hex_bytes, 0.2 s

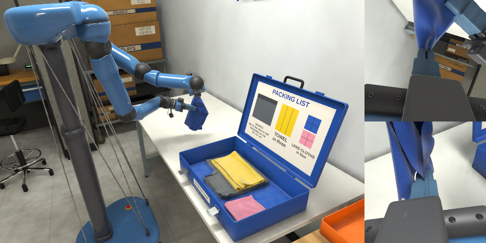R 32 621 1479, 95 30 5, 5 -1 -100, 2. L 48 515 1467, 0 53 85, -97 19 -12, 2. Base. Camera 850, -3 43 90, 100 7 0

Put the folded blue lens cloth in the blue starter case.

81282D7F68477E6783FFF7E28077F78268767D1F61800800800
